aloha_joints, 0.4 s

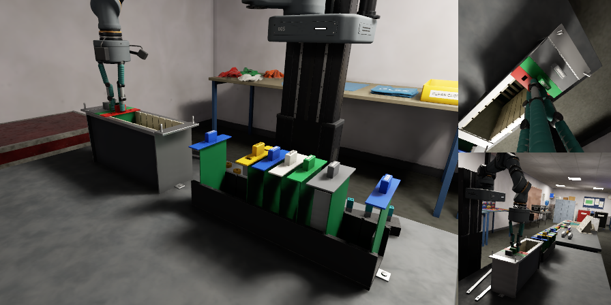R joints 50 -18 72 65 -14 50 -46, 552 -375 202, 0 0 -100, 0 -100 0, 19. Torso joints 971. Base. Camera 1069 476 408, -74 -57 -36, -62 79 2
[0.878, -0.306, 1.254, 1.142, -0.237, 0.869, -0.798, 0.15, 0.971, 0.000, 0.000, 0.000]

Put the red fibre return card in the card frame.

[0.880, -0.319, 1.230, 1.178, -0.244, 0.853, -0.783, 0.23, 0.971, 0.000, 0.000, 0.000]
